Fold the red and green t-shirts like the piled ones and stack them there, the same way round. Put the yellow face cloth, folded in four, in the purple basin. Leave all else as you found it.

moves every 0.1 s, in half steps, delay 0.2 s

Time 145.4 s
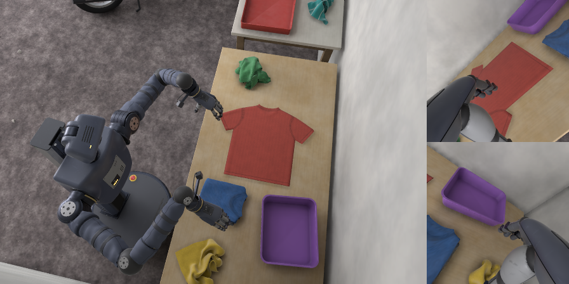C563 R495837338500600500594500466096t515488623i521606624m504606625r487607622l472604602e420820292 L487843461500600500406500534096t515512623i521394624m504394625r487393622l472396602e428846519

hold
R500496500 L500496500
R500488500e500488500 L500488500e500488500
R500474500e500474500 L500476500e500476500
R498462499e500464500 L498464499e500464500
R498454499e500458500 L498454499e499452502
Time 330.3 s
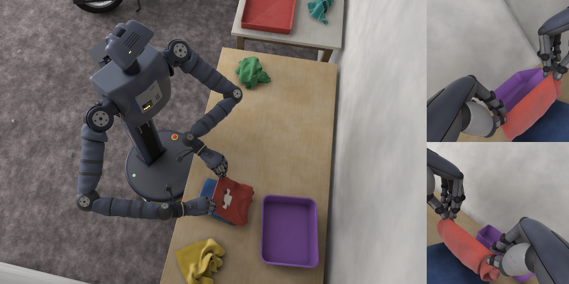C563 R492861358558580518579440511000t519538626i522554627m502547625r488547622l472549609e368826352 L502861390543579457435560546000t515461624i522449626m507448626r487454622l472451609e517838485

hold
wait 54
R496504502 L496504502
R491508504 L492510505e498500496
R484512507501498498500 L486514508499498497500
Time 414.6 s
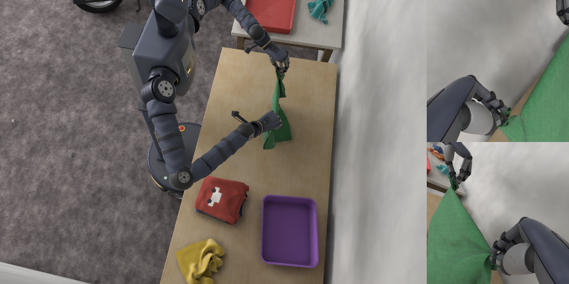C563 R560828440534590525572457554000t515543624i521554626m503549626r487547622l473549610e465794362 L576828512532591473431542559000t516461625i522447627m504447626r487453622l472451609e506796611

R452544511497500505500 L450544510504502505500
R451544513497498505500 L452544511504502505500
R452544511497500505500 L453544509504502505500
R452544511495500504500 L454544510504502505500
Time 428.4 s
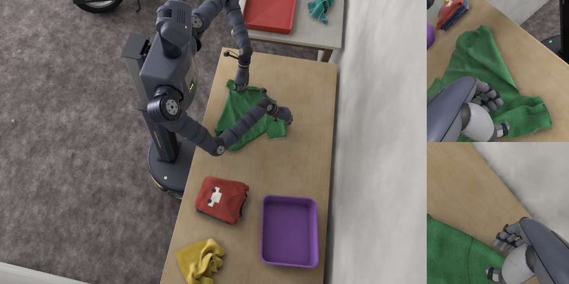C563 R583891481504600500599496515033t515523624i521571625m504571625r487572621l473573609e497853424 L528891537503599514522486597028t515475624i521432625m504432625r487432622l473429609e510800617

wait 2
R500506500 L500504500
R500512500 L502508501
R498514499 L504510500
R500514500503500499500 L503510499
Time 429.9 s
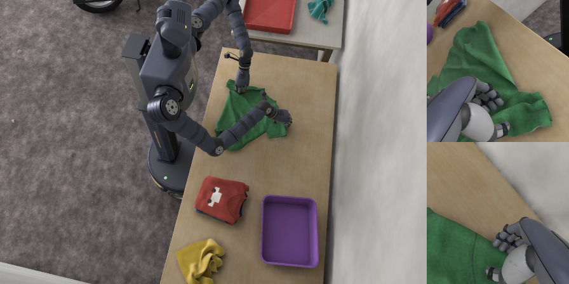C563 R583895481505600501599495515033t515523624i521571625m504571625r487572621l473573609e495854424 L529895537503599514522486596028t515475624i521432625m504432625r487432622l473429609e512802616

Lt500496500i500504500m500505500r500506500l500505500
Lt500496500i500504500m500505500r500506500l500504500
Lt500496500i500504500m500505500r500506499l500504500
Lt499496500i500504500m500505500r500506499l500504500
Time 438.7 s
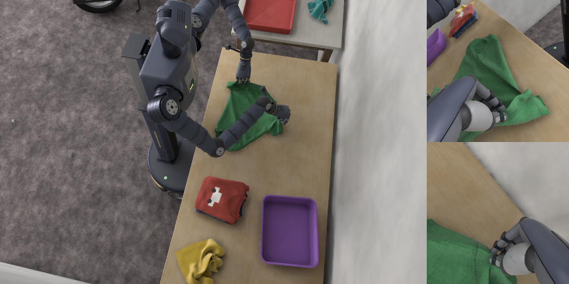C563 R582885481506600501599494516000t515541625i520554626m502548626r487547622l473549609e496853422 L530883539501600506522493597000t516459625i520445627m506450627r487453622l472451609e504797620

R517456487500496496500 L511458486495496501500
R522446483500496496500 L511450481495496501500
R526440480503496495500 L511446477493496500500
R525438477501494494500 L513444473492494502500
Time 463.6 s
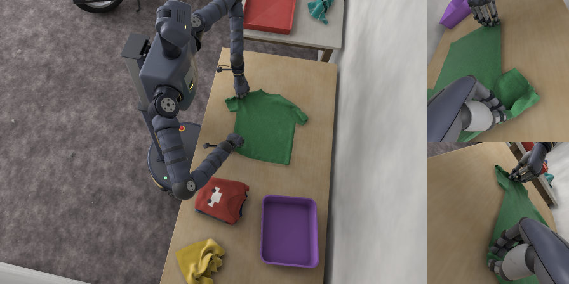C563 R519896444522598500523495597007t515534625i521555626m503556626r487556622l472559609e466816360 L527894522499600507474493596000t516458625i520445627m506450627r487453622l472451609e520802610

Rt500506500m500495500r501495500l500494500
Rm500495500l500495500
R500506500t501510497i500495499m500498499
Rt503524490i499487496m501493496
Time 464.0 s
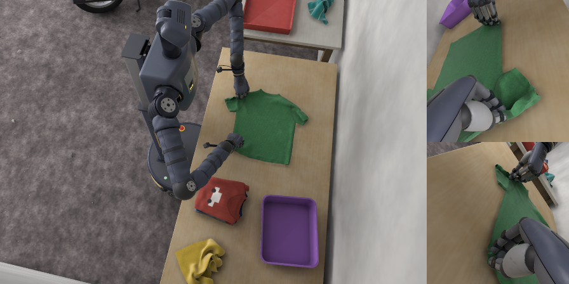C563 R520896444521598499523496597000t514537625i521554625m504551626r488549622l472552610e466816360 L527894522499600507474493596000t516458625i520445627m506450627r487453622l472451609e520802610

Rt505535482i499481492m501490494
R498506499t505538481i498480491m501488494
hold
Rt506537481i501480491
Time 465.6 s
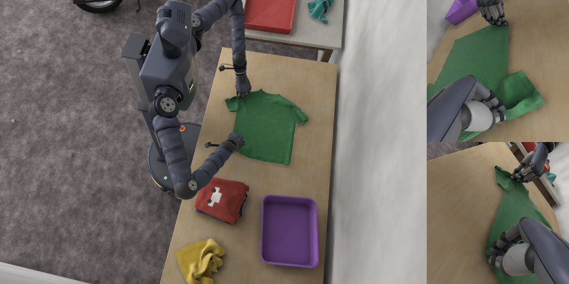C563 R520895444517599500522496597000t515539625i522553626m507551627r488547622l472549610e468815360 L528892522491600504468494595000t516458625i520445627m506450627r487453622l472451609e520800610

R503486502501500510500 L511482502491484516500
R504486500502498508500 L512484500491484516500e489496507
R504486500502498508500 L509484501491486516500e486500508
R503488499500500507500 L506486501492486514500
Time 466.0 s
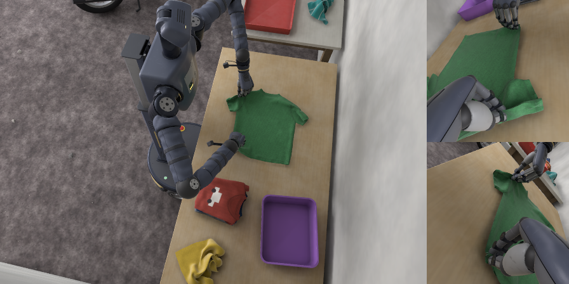C563 R520892444511599502523496597000t515539625i522553626m507551627r488547622l472549610e470813360 L530888521479598495458495591000t516458625i520445627m506450627r487453622l472451609e518798612

R502490501500500507500 L506486501493488512500
R503492499501500505500 L506490501495492509500
R503494499500500504500 L504494500494494506500
hold
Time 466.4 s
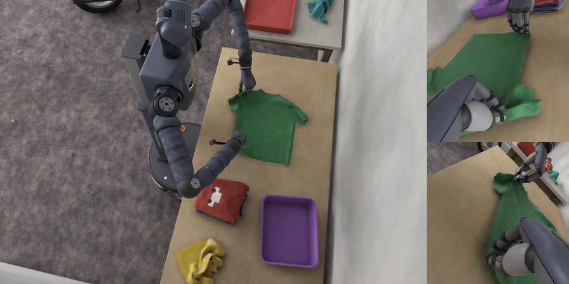C563 R521889444505600503522496597000t515539625i522552626m507551627r488547622l472549610e472812360 L531884521470595487450496587000t516458625i520445627m506450627r487453622l472451609e515798614

hold
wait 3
L500498500
hold
R503498499502500501500 L503496499499496502500
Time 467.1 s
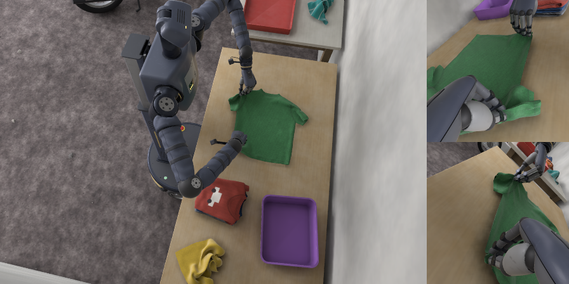C563 R521889444504600502522497597000t515539625i522552626m507551627r488547622l472549610e472811361 L531884521469594485449497586000t516458625i520445627m506450627r487453622l472451609e514797615

R505496499502500504500 L505494499497492505500
R507494500500500507500 L510490499493486508500
R509492501499500509500 L516488500489482510500
R510490499500500512500 L518486501488478512500
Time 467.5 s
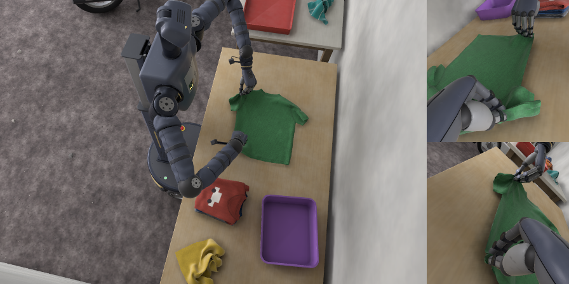C563 R522889444502600503522496597000t515539625i522552626m507551627r488547622l472549610e473811361 L532883521467593483446497584000t516458625i520445627m506450627r487453622l472451609e514797615

R513488498502500513500 L519484499487476513500
R515490497502502513500 L520484498487474511500
R515492497500502512500 L520484498488474509500
R514492499500500512500 L520486498489474507500
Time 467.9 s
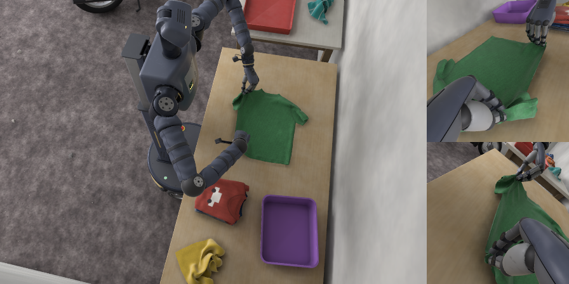C563 R523886444494600504523498597000t515539625i522552626m507551627r488547622l472549610e476811362 L535880520463588470434498575000t516458625i520445627m506450627r487453622l472451609e511797616

R514494496502500513500 L520490498492472505500
R514496496502500513500 L520494498495472504500
R515498497502502513500 L519496495496474502500
R515498497500502512500 L521498496497472501500
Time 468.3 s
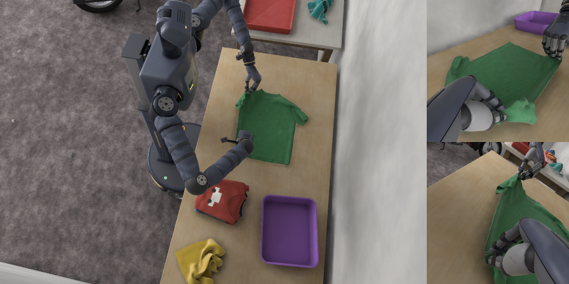C563 R526885443486599504524499597000t515539625i522552626m507551627r488547622l472549610e479811363 L539877519465583457422500563000t516458625i520444627m506450627r487453622l472451609e509797618

R515500497500500512500e522496510 L523500497500470500500
R516500496500500512500 L524498495500470500500
R516500496500502512500 L525498494500470500500
R518500497502502513500 L527498493500468500500
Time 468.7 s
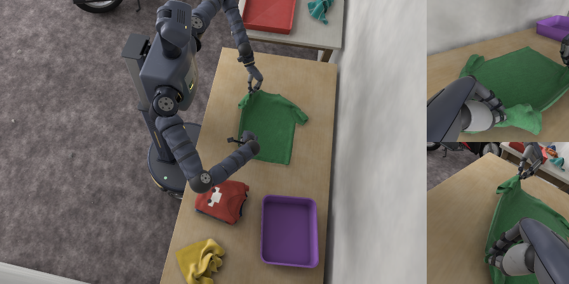C563 R529884443476597506524500597000t515539625i522552626m507551627r488547622l472549610e483811366 L545876518475582449410499543000t516458625i520444627m506450627r487453622l472451609e507801619

R518500497502500513500 L527498493500468500500
R516500496500500512500 L525500494500470500500
R515500497500502512500 L524500495499470497500
R515500497500502512500 L522498494499470497500
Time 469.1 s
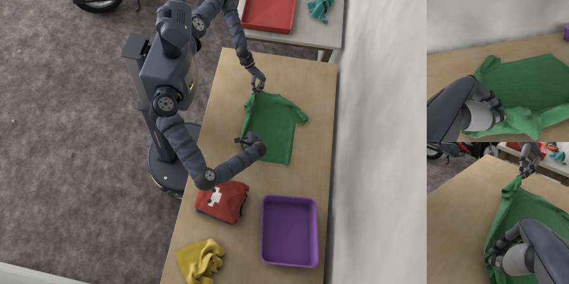C563 R533884442467594507525501597000t515539625i522552626m507551627r488547622l472549610e488812368 L551876516487582444402499521000t516458625i520445627m506450627r487453622l472451609e507805618

R514502496501502510500 L520500493500472500500
R514502496501502510500 L520502493504472500500
R514502496501502510500 L520506493509474501500
R515504497501502510500 L521508492512474503500
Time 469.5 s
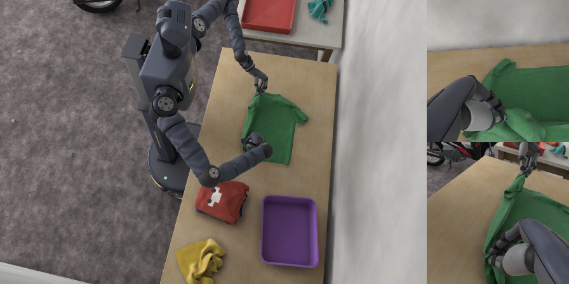C563 R535884441460591508526503597000t515539625i522552626m507551627r488547622l472549610e491814371 L556876515499582443400500502000t516458625i520445627m506450627r487453622l472451609e509810615

R514506496501502510500 L523512493515474502500
R514506496501502510500 L521514492517474503500
R514506496502502508500 L518514492518474506500
R511508497502502508500 L517514491519476507500
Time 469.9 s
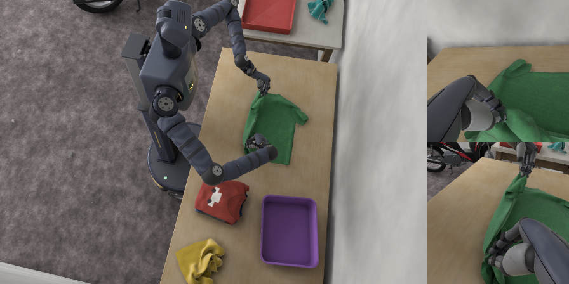C563 R539885441452587510527504596000t515539625i522552626m507551627r488547622l472549610e494815375 L561878514510586451402500480000t516458625i520445627m506450627r487453622l472451609e515818609

R509508496501504510500 L518514492519476507500e542526448
R510506499501502510500 L516514493519478507500
R510506499502502508500 L513516494518478508500
R508506498502502508500 L512518495517478510500
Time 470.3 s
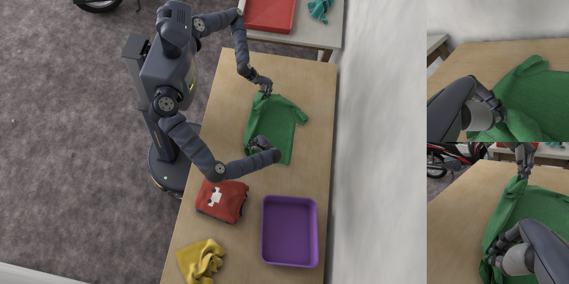C563 R541886440447584512529505596000t515539625i522552626m507551627r488547622l472549610e497817378 L565881513514593465408500462000t516458625i520445627m506450627r487453622l472451609e524825599

R508508498502502508500 L513518494517480510500
R508508498502502508500 L513520494519480511500e533508448
R505508499504502509500 L510522494519480511500e531504447
R505508499502502508500 L509520493516484512500
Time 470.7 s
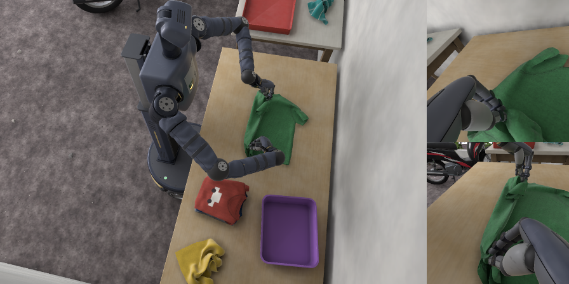C563 R543888440441580514530505595000t515539625i522552626m507551627r488547622l472549610e499819381 L568885512512597480415500447000t516458625i520445627m506451627r487453622l472451609e530829588

R504506500502500508500 L508518495514486511500
R503504499501500505500 L505512499513490510500
R501504498501500503500 L503510499508494507500
L501504498503496502500
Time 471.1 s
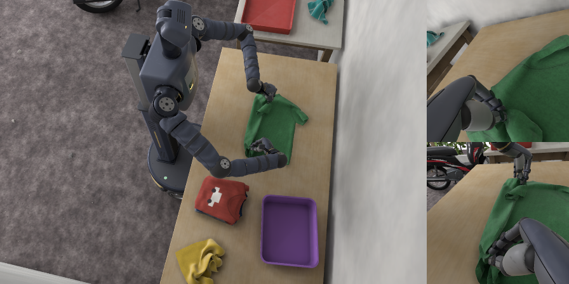C563 R544889439436575517531505595000t515539625i522552626m507551627r488547622l472549610e502821385 L570890511505600493423500437000t516458625i520445627m506451627r487453622l472451609e535831577

R500500500 L498502499502498501500
hold
hold
Rt504537481 L502498501t503464481
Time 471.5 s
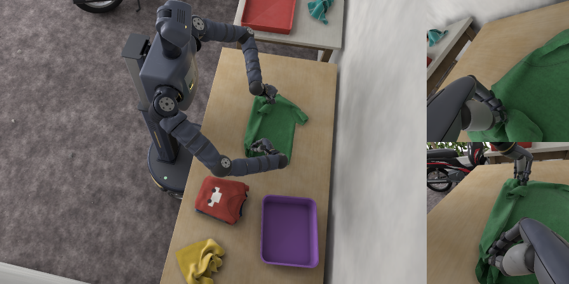C563 R544890439436575517531505595000t515539625i522552626m507551627r488547622l472549610e502822386 L570891511502600498425500434000t516458625i520445627m506451627r487453622l472451609e536832574

R503498499t503526487i498488494m498493495r499505500l499505500 Lt502475487i500515493m499505495r500496500l499495501
Rt501505496i499503498m498506498r499510500l498513501 L500496500t500497496i501500497m498491499r500491500l499490501
R503498499t500489500i500513500m498515499r499521502l499518501 L499496502t498513499i501488500m499487499r499479502l499484500
R501498498499502502500t500485500i500514500m499515500r500516501l501516499 Lt498517500i501489499m500488500r500484501l500488500
R504498498t500484501i500513500m499512500r501510499 L502498501t498518501i501490500m500488500r500490499l501491499
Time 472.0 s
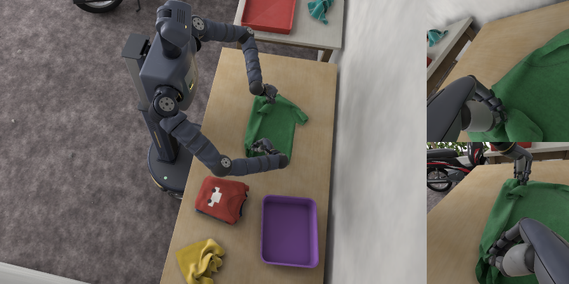C563 R544889439436575517531505595000t515540624i521554625m505553625r487552622l471554610e502822386 L570891511502600498425500434000t517457624i520444626m504449625r487449622l472447610e536832574

R504498498500500500500t500493500i500505500m500504500l501504499 L500496500t500507500i500497499m500494500r501498498l501495500
Rt500499500i500501500r500501499 L500496500t500501500
R501498498 Li500501500l500498500
R501498498i500499500 L501498503
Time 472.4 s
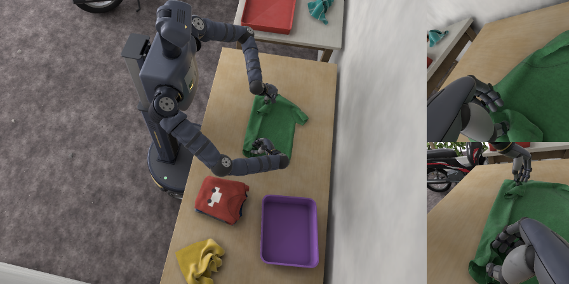C563 R545889439435574517531505595028t515525624i521568625m504568625r488567622l472569609e503822386 L571890512502600498425500434026t515474624i521433625m504434625r487434622l472433609e536832575

hold
L500498500
hold
hold
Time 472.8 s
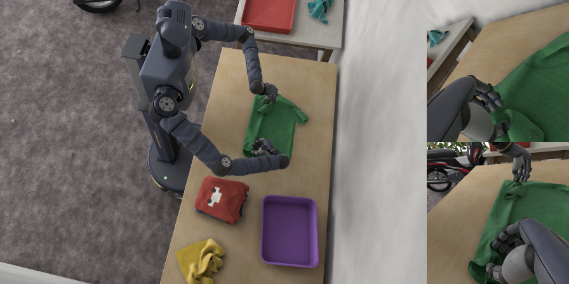C563 R545889438435574517531505595027t515526624i521567625m504568625r487568622l472570609e503822386 L571890512502600498425500434025t515473624i521434625m504433625r488433621l472431609e536831575

R506492497499500497500 L500490500500504500500
R515484495500500493500 L501478503498508499500
R523474493498500487500 L503466506498512499500
R526468492497498485500e503472488 L505460508500516500500
R527468490497498482500e504468486 L504460505500522500500
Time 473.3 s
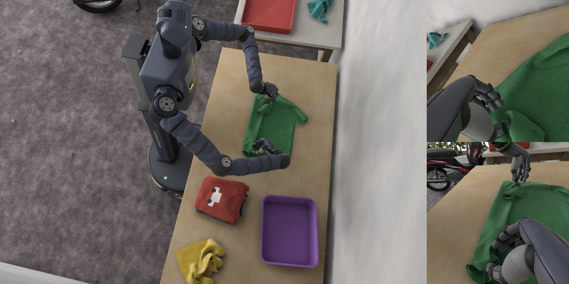C563 R547887438437576517531505595027t515526624i521567625m504568625r487568622l472570609e503821386 L571887512502600497423500437025t515473624i521434625m504433625r488433621l472431609e536830576

R528470488496500479500 L506466506500524500500
R528472488496500479500 L506470506502526501500
R528474488496500479500 L506470506502526501500
R525476489496500479500 L506474506500528500500e496468530
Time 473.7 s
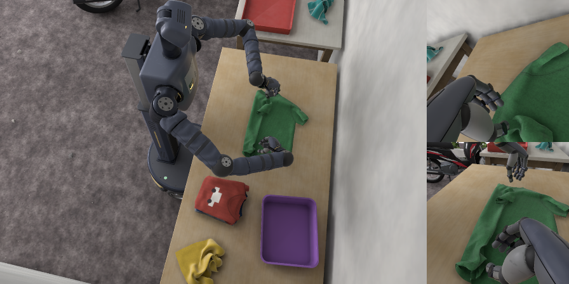C563 R553881436448584514531503595027t515526624i521567625m504568625r487568622l472570609e503815383 L572879513502600497414500449025t515473624i521434625m504433625r488433621l472431609e536825582

R525476489498500480500 L506476506501528498500
R522478490498500480500 L504478505501528498500
R519482491498500480500 L505482503501528498500
R518484490498500480500 L505486503503530499500
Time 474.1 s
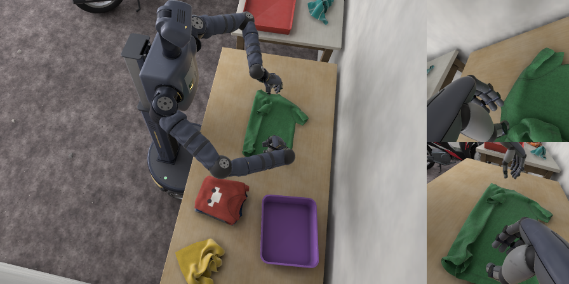C563 R560876433461591512531501595027t515526624i521567625m504568625r487568622l472570609e502811380 L573873515502600497405501468025t515473624i521434625m504433625r488433621l472431609e536819587

R515486490498500480500 L506488501503530499500
R511490493497500482500 L506490501501528498500
R508494495497500485500 L504494500502526497500
R504496498499500490500 L503498502501520498500
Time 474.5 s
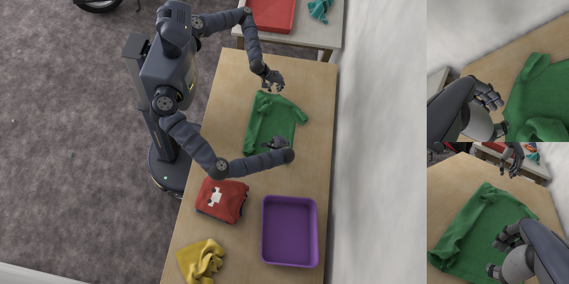C563 R564872431475596510531498595027t515526624i521567625m504568625r487568622l472570609e499809377 L575870515502600499401502490025t515473624i521434625m504433625r488433621l472431609e533815593

R502500497499500495500 L503498502501512498500
L502498501501506498500
R500500500501500498500
R500500500
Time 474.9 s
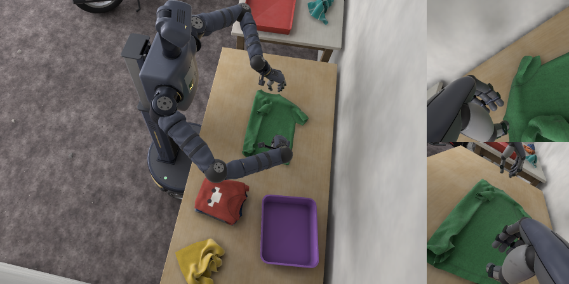C563 R565872430483598508531497595027t515526624i521567625m504568625r487568622l472570609e497808375 L575869515503600500400503504025t515473624i521434625m504433625r488433621l472431609e532813596

L500500500
R499500502t500504500i500496500m500496500r500496500l500496500 Lt500501500i500499500m500499500r500499500l500499500
R494500503498500499500t500505500i500495500m500495500r500495500l500495500 L497502494499502502500
R487500506498500496500t500502500i500498500m500498500 L495506485500506504500
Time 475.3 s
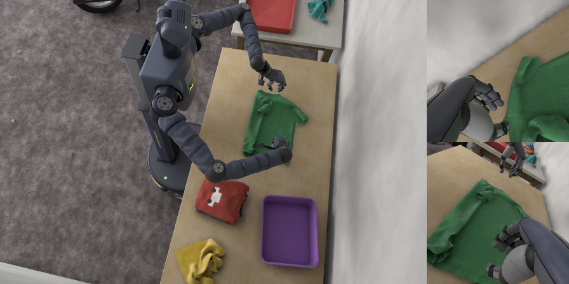C563 R566872430484598509531496595026t515526624i521567625m504568625r487568622l472570609e497808375 L576869515504600500400504506025t515473624i521434625m504433625r488433621l472431609e531813596

R478502510498498492500t501508498i500496499m500498499 L493510477500508504500
R471504511497498489500t500501500i500499500m500499500e475494479 L489512471500510504500
R466508515497498489500t500506498i500496499m500498499e477492480 L488518465500512507500
R465510516497496489500t501511496i500493498m500496499e478498482 L487522462502514508500
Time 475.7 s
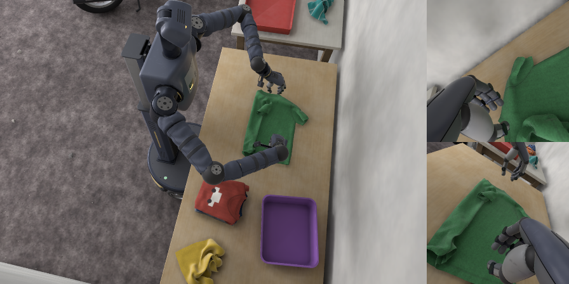C563 R562872431488599507530497595016t516533624i521562625m504564625r487563622l472565609e495808373 L574871512501600499401501510027t515474624i521433625m504432625r488432621l472430609e532814594

R465516516498496492500t500498500i500501500m500501500e479502485 L489526468502512508500
R465518516498496492500t500500501i500501500m500500501e482500487 L489528471502512508500
R468520516500496493500t500503500i500499500m500499500 L490532473501510510500e513506478
R470522515499496495500t501509497i500495499 L491532476501508510500
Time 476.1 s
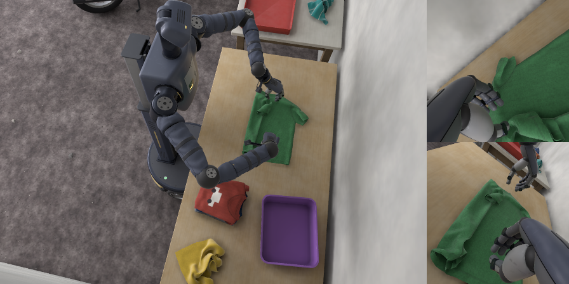C563 R556874434495600505528497596005t516539621i521558624m504561624r487563622l472565609e490807369 L572875505496600501402496519027t515474624i521433625m504432625r488432621l472430609e535816589

R474526513499496495500t499495501i500503501m500501500 L493532480500508507500
R478526510499496497500m500502501 L493532484501506505500
R483522509501496498500t499490503 L494524490501504505500
R490514506 L497516494
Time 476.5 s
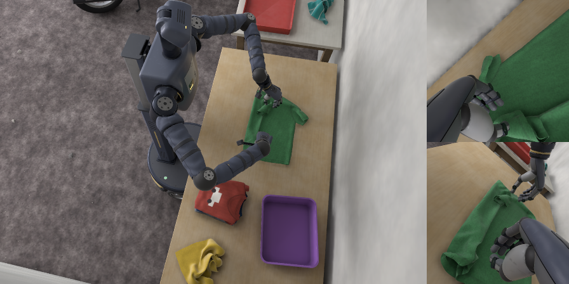C563 R549880438500600503524497597007t516538622i521559624m504561625r487563622l472565609e487808367 L569883499489599503404488526027t515474624i521433625m504432625r488432621l472430609e538819584

R494508503 L499510497
R497502501498500499500
R500500500
R502498501500500500500
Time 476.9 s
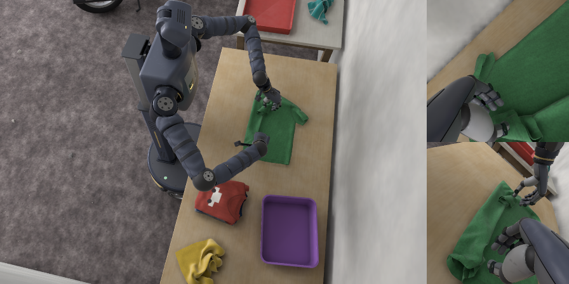C563 R547883439501600504523496597016t515531624i521562625m504563625r487563622l472565609e486810367 L569886498487599503405486527027t515474624i521433625m504432625r488432621l472430609e538820582

R500500500
R498508499 L499506502
R498518499 L497514501
R497520501 L500520500502500501500
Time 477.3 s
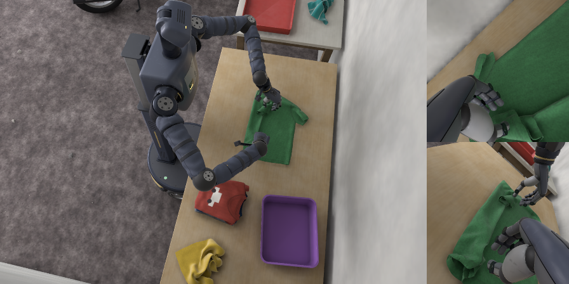C563 R547883439501600503523497597016t515531624i521562625m504563625r487563622l472565609e486810367 L569886498487599503405486527027t515474624i521433625m504432625r488432621l472430609e538821582

R497520501 L500520500
R497520501 L500518500
R497520501 L500518500
R497520498 L499518502500502500500
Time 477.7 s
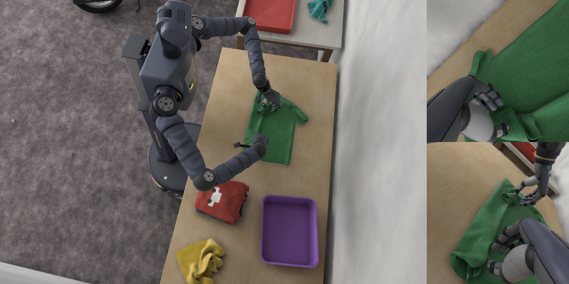C563 R547888439501600503523497597016t515531624i521562625m504563625r487563622l472565609e486812367 L569891499486599504405486527027t515474624i521433625m504432625r488432621l472430609e537822582

R497520498 L497516501
R498512499 L500510500
hold
R500500500
